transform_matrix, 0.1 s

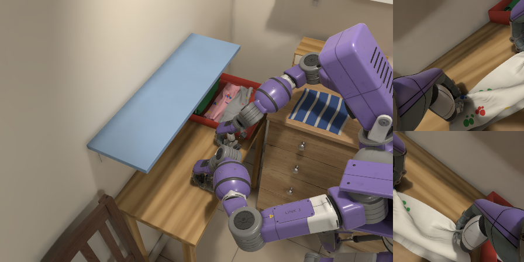R 598 -69 16, -7 0 -100, 100 5 -7, 1, tips 17 45 119, 21 60 123, 4 61 123, -12 63 122. L 589 120 14, -7 0 -100, -100 -4 7, 0, tips 17 -46 119, 21 -60 123, 4 -61 123, -12 -63 122. Base. Camera 190 826 1168, 35 -58 -73, -88 -48 -4
right matrix: -0.048 0.997 -0.067 0.598 0.999 0.048 0.002 -0.069 0.005 -0.067 -0.998 0.016; gripper: 0.001; thumb: 0.017 0.045 0.119; index: 0.021 0.060 0.123; middle: 0.004 0.061 0.123; ring: -0.012 0.063 0.122
left matrix: 0.044 -0.997 -0.066 0.589 -0.999 -0.044 -0.004 0.120 0.001 0.066 -0.998 0.014; gripper: 0.000; thumb: 0.017 -0.046 0.119; index: 0.021 -0.060 0.123; middle: 0.004 -0.061 0.123; ring: -0.012 -0.063 0.122
base: 0.000 0.000 0.000

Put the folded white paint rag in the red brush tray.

right matrix: -0.048 0.997 -0.068 0.595 0.999 0.048 0.002 -0.069 0.005 -0.067 -0.998 0.015; gripper: 0.000; thumb: 0.018 0.056 0.115; index: 0.020 0.049 0.120; middle: 0.004 0.056 0.122; ring: -0.012 0.060 0.122
left matrix: 0.044 -0.997 -0.067 0.587 -0.999 -0.044 -0.004 0.120 0.001 0.067 -0.998 0.014; thumb: 0.018 -0.056 0.115; index: 0.020 -0.049 0.120; middle: 0.004 -0.056 0.122; ring: -0.012 -0.059 0.122
